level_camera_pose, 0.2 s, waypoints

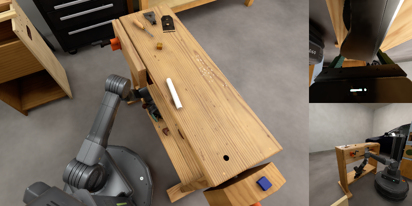R 44 1182 531, 49 71 -51, 72 0 69, 98. Camera 1456, 0 88 47, 100 1 0
R511795383549571449572500569098

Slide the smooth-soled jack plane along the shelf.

R508784380549571449572500569098
